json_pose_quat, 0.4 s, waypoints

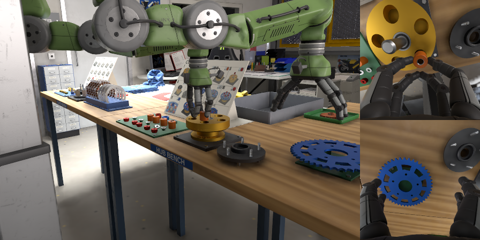R 506 -413 1002, 0 -1 -100, 0 100 -1, 126, tips 18 -85 140, 18 85 140, -18 85 140, -18 -85 140. L 455 -81 964, 1 0 -100, -46 -89 0, 25, tips 18 21 146, 18 -20 146, -18 -5 146, -18 5 146. Base. Camera -272 -695 1183, 70 67 -25, 69 -72 -3
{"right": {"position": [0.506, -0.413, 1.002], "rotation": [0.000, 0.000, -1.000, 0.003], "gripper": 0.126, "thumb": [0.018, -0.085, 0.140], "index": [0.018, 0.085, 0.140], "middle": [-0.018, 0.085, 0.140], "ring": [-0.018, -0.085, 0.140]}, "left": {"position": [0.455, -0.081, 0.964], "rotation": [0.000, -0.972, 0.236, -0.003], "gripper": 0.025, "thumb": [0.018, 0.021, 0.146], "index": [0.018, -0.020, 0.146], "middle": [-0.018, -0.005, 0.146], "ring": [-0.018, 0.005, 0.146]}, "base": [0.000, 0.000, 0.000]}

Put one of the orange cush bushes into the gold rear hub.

{"left": {"position": [0.457, -0.081, 0.952], "gripper": 0.010, "thumb": [0.018, 0.010, 0.142], "index": [0.018, -0.004, 0.141], "middle": [-0.018, 0.010, 0.138], "ring": [-0.018, -0.010, 0.138]}}
